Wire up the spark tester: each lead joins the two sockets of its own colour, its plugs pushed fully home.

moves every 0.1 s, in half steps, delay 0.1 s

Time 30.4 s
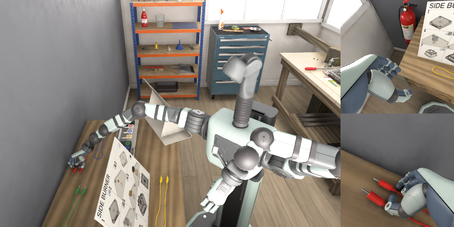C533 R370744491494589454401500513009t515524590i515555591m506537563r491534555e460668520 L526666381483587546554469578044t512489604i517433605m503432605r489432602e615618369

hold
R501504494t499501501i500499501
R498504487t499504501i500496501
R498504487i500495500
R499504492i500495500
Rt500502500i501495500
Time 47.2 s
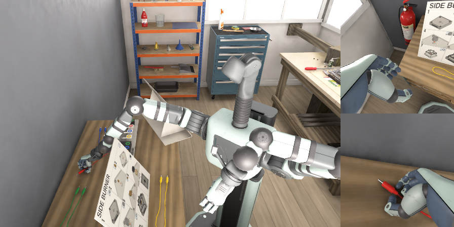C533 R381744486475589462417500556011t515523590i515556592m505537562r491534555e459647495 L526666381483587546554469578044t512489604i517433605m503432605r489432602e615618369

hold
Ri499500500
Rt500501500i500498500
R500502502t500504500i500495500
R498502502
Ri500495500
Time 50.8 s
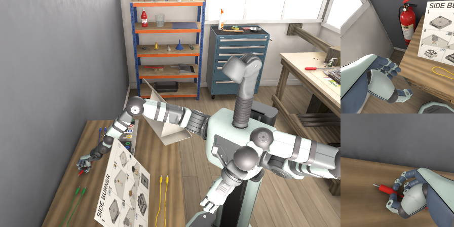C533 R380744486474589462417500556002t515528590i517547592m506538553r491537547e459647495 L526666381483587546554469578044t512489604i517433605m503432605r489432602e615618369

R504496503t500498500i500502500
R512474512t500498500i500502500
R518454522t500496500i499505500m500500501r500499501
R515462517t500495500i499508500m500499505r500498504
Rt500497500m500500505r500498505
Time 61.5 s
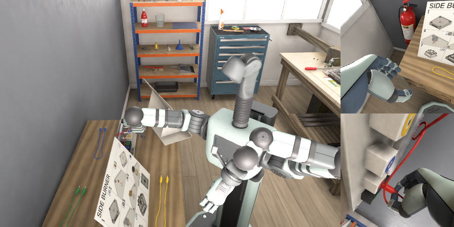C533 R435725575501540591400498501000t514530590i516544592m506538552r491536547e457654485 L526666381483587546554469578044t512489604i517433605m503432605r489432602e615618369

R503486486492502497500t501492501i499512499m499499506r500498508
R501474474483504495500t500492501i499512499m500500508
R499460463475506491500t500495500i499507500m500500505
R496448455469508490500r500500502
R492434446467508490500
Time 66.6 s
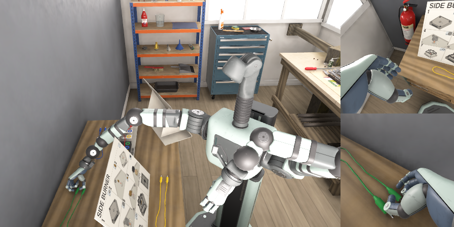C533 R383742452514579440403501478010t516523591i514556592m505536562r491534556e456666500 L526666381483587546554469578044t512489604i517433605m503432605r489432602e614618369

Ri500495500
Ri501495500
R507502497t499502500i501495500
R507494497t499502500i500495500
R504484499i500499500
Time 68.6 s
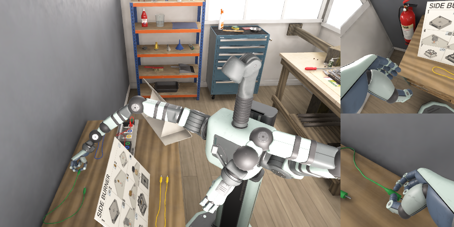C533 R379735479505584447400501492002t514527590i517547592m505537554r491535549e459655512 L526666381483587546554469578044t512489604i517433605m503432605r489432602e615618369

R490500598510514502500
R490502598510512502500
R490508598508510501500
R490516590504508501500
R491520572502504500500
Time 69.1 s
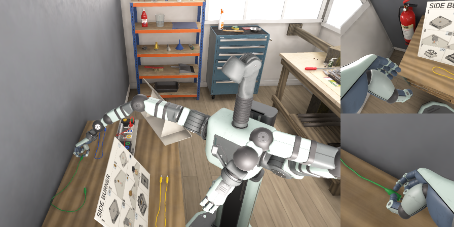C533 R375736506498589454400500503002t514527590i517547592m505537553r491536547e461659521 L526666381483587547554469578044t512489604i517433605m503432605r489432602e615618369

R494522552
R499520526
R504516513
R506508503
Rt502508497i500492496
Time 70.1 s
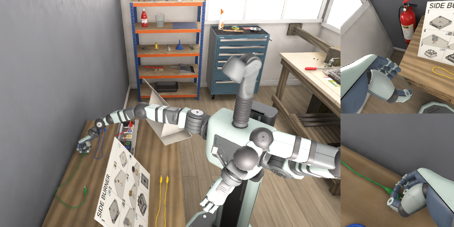C533 R373742519497589455400500505000t516532589i517542589m505537554r491536548e463673526 L526666381483587546554469578044t512489604i517433605m503432605r489432602e615618369

R509456473498494500500t499490503i498514502m500500505r500498506
R517454454496488499500t499492502i498510501m500500505
R523464431494484499500t499496500r500500502
R526476415494482499500
R527486409494480499500m500500501r500500501
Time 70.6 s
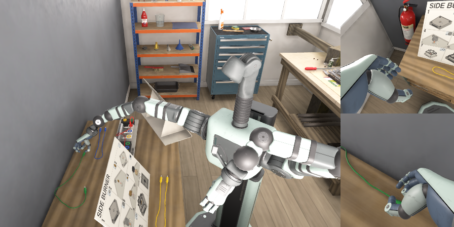C533 R376733509502588452400500497012t514522591i514557592m505537561r491534555e462661524 L526666381483587546554469578044t512489604i517433605m503432605r489432602e615618368

R529488408492480499500
R530488406492480499500
R528488405494480499500
R527488407494480499500
R527490407492480499500
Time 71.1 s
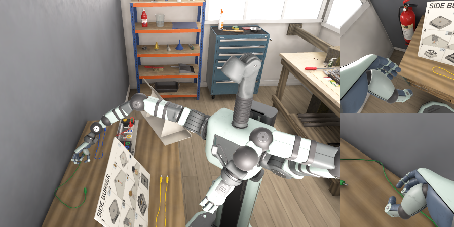C533 R383730484512585448402501479013t514522591i514557592m505537562r491534555e460654516 L526666381483587546554469578044t512489604i517433605m503432605r489432602e615618369

R529494408492480499500
R526500415494482499500
R523514429494486501500
R520526447496490501500
R514528466498494500500
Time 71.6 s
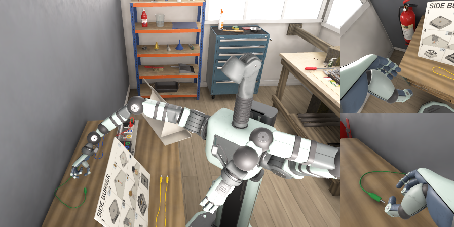C533 R389731460522581446407500463013t514522591i514557592m505537562r491534555e458654507 L526666381483587546554469578044t512489604i517433605m503432605r489432602e615618369

R510522481
hold
hold
R504496501
hold
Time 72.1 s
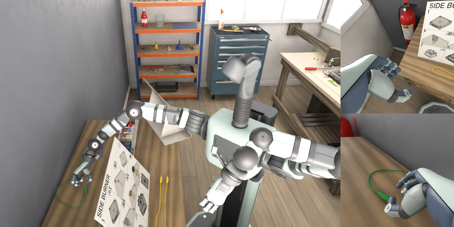C533 R391736455523581446408500460013t514522591i514557592m505537562r491534555e457658504 L526666381483587546554469578044t512489604i517433605m503432605r489432602e615618369

R505502495
R512514480500498500500
R516524470500496500500
R513526476
R508526487
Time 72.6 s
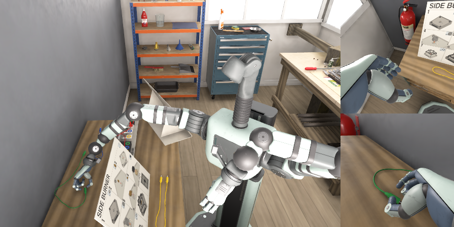C533 R393740451524581446409500459013t514522591i514557592m505537562r491534555e456659502 L526666381483587546554469578044t512489604i517433605m503432605r489432602e615618369

R504522499
R504516501
hold
R506506503
hold
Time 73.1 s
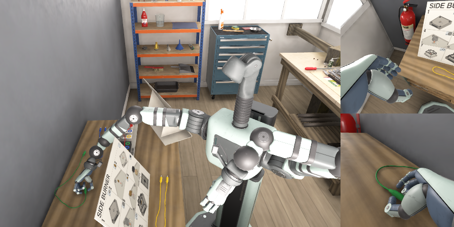C533 R393743450524581446409499459013t514522591i514557592m505537561r491534555e456663501 L526666381483587546554469578044t512489604i517433605m503432605r489432602e615618369

hold
Rm499500502
Rt501503500i501496500m500500502
R504504503t501505500i501495500
Ri501495500
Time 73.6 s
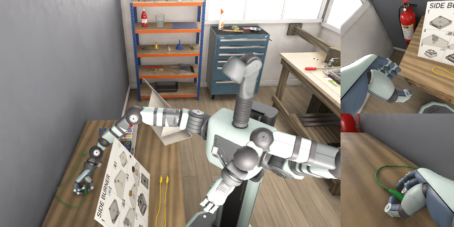C533 R393743450524581446409499459011t514523591i515555592m505537561r491534555e456663501 L526666381483587547554469578044t512489604i517433605m503432605r489432602e615618369

Ri500495500
R506502503i500495500
Rt500497500i501495500
R506500503i501495500
R506492503i501494500
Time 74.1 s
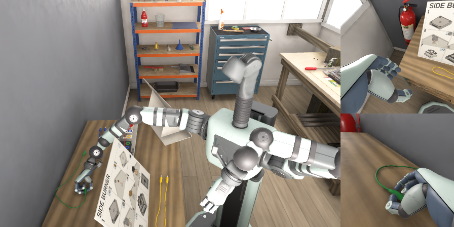C533 R393743450524581446409500459005t515525591i516548592m506536561r491534555e456663501 L526666381483587546554469578044t512489604i517433605m503432605r489432602e615618369

R504482503t500502499i500498498m500500501
R504468501t500507498i500496497m500500498r500500498
R504466501t500508498i500496497m500500497
Rt500501501i500498501m499500500r500500501
Rt500501501
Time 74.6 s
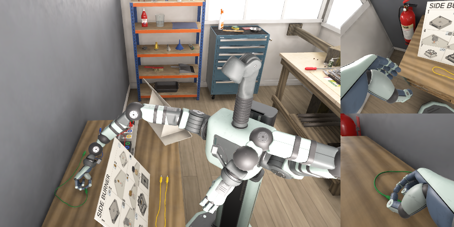C533 R393738450524581446409500459000t515530589i516542590m506536560r491534554e456658502 L526666381483587546554469578044t512489604i517433605m503432605r489432602e615618369

Rt500503501m500500502r500500501
R502496500t500505500
R503494505502500502500t500500501i499507500
R502490513506500503500t500495500i499510500
R499486516508498503500t500491500i499512500
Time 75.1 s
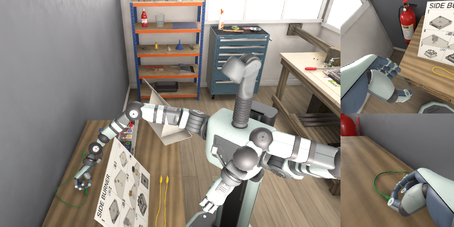C533 R393738451524581447409500459000t515531591i516546592m505536562r491534555e457657502 L526666381483587546554469578044t512489604i517433605m503432605r489432602e615618369

R499486518509498504500
R498488520509498504500
R498488520508498503500
R499488518506500503500
R501492508504500503500
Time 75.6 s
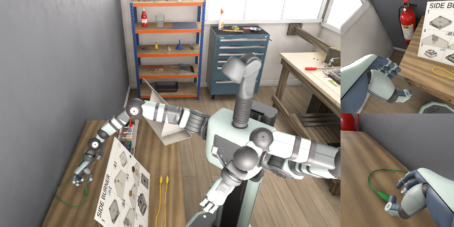C533 R392735456522586454410500457010t515523591i515556592m505536562r491534555e457653502 L526666381483587546554469578044t512489604i517433605m503432605r489432602e615618369

hold
R504498501
hold
R505506495
R512522482
R515534476500498500500
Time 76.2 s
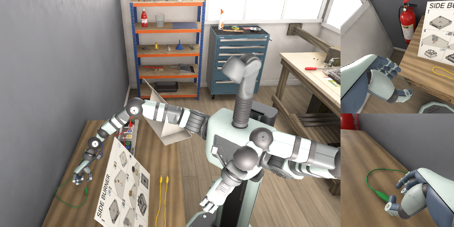C533 R392735457521587455410500457010t515523591i515556592m505536562r491534555e458653502 L526666381483587546554469578044t512489604i517433605m503432605r489432602e615618369

R512534480
R506528489
R505522497
R504514501
hold
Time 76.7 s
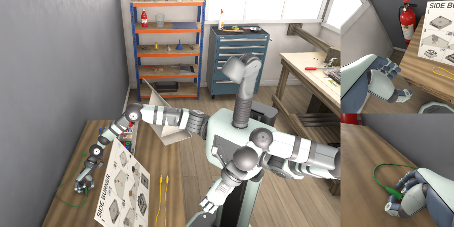C533 R394744452522587455410500456010t515523591i515556592m505536562r491534555e456658499 L526666381483587547554469578044t512489604i517433605m503432605r489432602e615618369

R504502501
hold
Ri499499500
Rt500503500i500497500
R504504501t499505500i500495500
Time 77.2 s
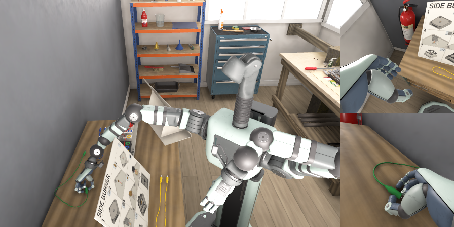C533 R394744452522586455410500456010t515523590i515556591m505536562r491534555e456659499 L526666381483587546554469578044t512489604i517433605m503432605r489432602e615618369

hold
Ri500495500
Rt499497500i500495500
Ri500495500
Rt499498500i500499500
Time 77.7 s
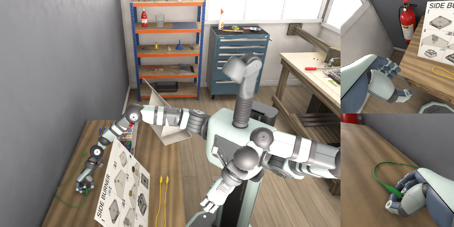C533 R394744452522586455410500456004t515526590i515549592m505536562r491534555e456659499 L526666381483587546554469578044t512489604i517433605m503432605r489432602e615618369

Rt500504499i501498498
Rt500509498i501495497m500500498r500500498
Rt501511496i502491495m500500497
Rt500510496r500500497
Rt500510496i501490495m500500497
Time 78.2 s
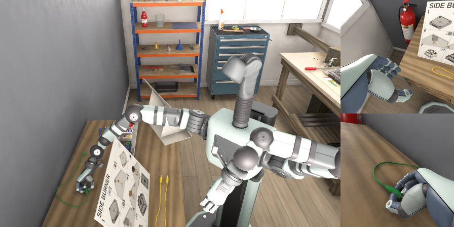C533 R394745453522586455410500456002t516527589i516547591m505536560r491534554e456659499 L526666381483587546554469578044t512489604i517433605m503432605r489432602e615618369

Rm500500497r500500498
Rr500500498
Rm500500497r500500498
hold
R502500502t502510495m500500498r500501498
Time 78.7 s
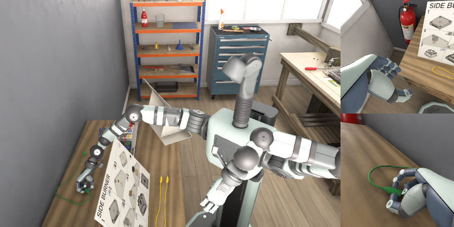C533 R394744452522586455410500456001t515528590i522546591m505536556r491534551e456659499 L526666381483587546554469578044t512489604i517433605m503432605r489432602e615618369

R502492502
R502482502i496490493m500501498r500501498
R504468501t503508496i495493495r500501498
R504466501t503504498i496496497
R504478499i500497499r500501499
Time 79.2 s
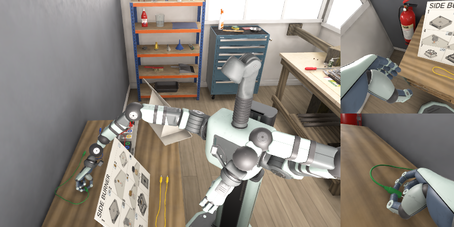C533 R394741453522587455410500456002t514528590i516546591m505537553r491535548e457656499 L526666381483587546554469578044t512489604i517433605m503432605r489432602e615618369

hold
R502498500
hold
R502496511
R500492533
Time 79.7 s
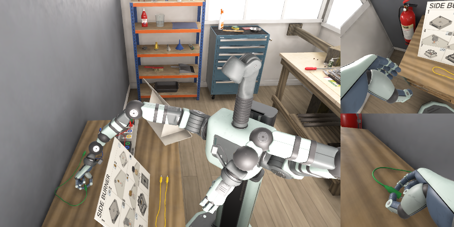C533 R393739453522587455410500456003t516527590i516547592m505537553r491536547e457654499 L526666381483587546554469578044t512489604i517433605m503432605r489432602e615618369

R496488556500502500500
R489488579502508500500
R489490594502514500500
R488492597502520500500t501506499i501495498
R488494597502522500500
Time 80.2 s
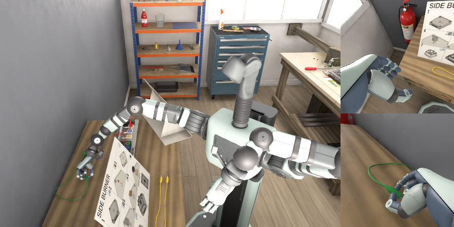C533 R391737469519587454408500462003t516527590i516547592m505537553r491536547e458654508 L526666381483587546554469578044t512489604i517433605m503432605r489432602e615618369

R490494598504524501500 L504500499
R490496596504524503500
R488498595504522503500
R488500597502522500500
R488500595502522500500
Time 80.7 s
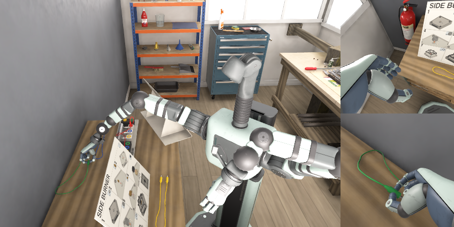C533 R387736496508588454402500482002t517528591i516547592m505537553r491536547e462653519 L526666381483587547554469578044t512489604i517433605m503432605r489432602e615618368

R489504594502522500500
R489508594502518500500
R490512586502512500500
R492518568
R495522548
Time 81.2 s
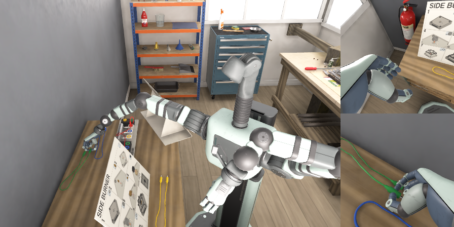C533 R383739521501589454400500500002t517528591i516547592m505537553r491536547e465661529 L526666381483587547554469578044t512489604i517433605m503432605r489432602e615618368

R499520528
R502512513502500502500
R504504503
hold
hold
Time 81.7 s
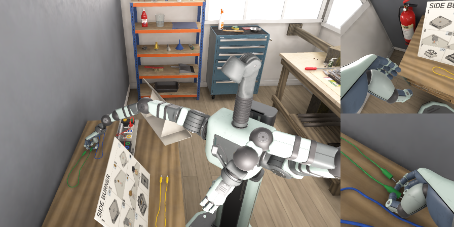C533 R381743528500589455400500500002t517528591i516547592m505537553r491536547e467670534 L526666381483587546554469578044t512489604i517433605m503432605r489432602e615619368

hold
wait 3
R506496499
hold
R504496499
hold
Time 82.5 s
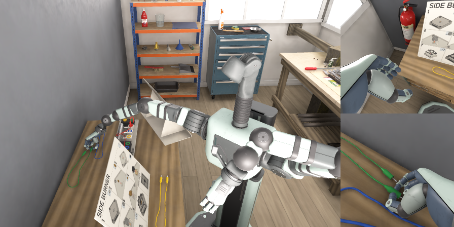C533 R381743528500589455400500500002t517528591i516547592m505537553r491536547e467670534 L526666381483587546554469578044t512489604i517433605m503432605r489432602e615619368

Rt500504498
R504496499t500502499i500498499
R504494499t500499500i500501500
hold
Rt500499500i500501500
Rt500499500i500501500
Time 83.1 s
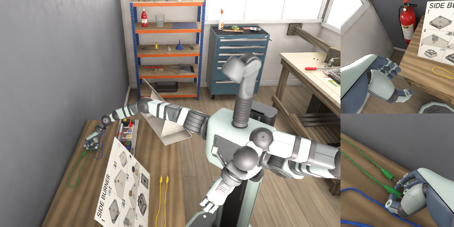C533 R381743528500589455400500500004t516526591i516549593m505537553r491536547e467670533 L526666381483587546554469578044t512489604i517433605m503432605r489432602e615619368

Rt500497500i500503500
Rt499495500i499507499m500499502r500499502
Rt499496500i499506499m500500505r500499504
Rt499499499m500500505r500499504
Rt499501500m500500505r500499505
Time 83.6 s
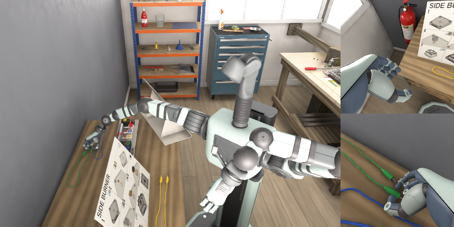C533 R381743528500589455400500500011t516522591i515555592m505537555r491535549e467670533 L526666381483587546554469578044t512489604i517433605m503432605r489432602e615619368

R504494501m500500505r500499504
R504490499r500499504
R505478497m500500502
R503460492
R505436487500496502500
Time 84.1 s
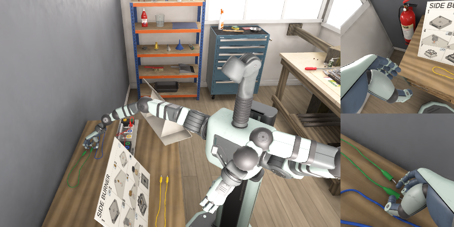C533 R381741528500589455400500500011t515523591i515556592m505537562r491534555e467668533 L526666381483587546554469578044t512489604i517433605m503432605r489432602e615619368

R506420481499492504500
R507404475501488506500
R507398473503486507500
R506394467502484509500
R505396460502484509500
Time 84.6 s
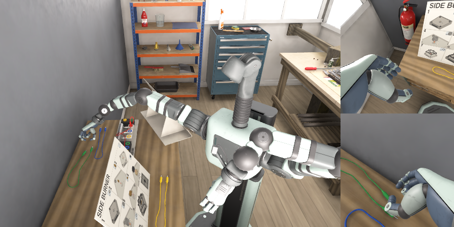C533 R382720522499590456400495492011t515523591i515556592m505537562r491533555e466652528 L526666381483587546554469578044t512489604i517433605m503432605r489432602e615619368

R504398456502484509500
R504400454502484509500
R507402450502484509500
R506402446501484508500
R507406442501484508500
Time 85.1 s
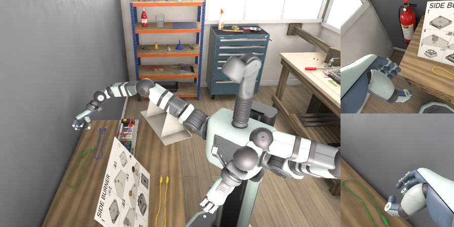C533 R382692510498591458403488477011t515523591i515556592m505537562r491533555e470636522 L526666381483587546554469578044t512489604i517433605m503432605r489432602e615618368

R505408438502484509500
R505416432502484509500
R506420426501484508500
R506438432501486508500
R506458444501490506500
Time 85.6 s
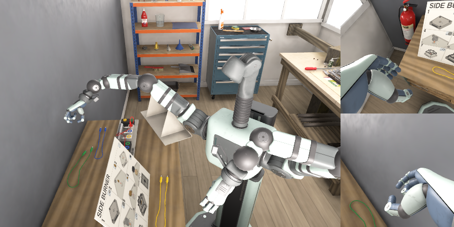C533 R382669493498591459409481463011t515523591i515556592m505537562r491533555e473628516 L526666381483587546554469578044t512489604i517433605m503432605r489432602e615618369

R506478469
R504492491
hold
hold
hold
